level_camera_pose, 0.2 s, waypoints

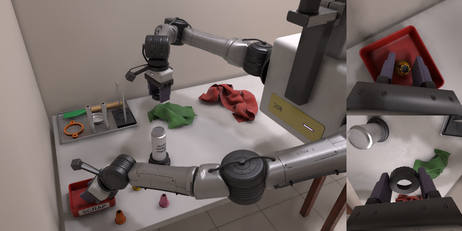R -46 518 846, 0 100 0, -63 0 78, 53. L -253 707 575, -66 73 20, 28 0 96, 36. Base. Camera 742, 0 58 81, 100 -1 0
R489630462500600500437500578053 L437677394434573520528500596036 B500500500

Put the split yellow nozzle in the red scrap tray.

R488629462500600500437500578042 L437676394434573520528500596040
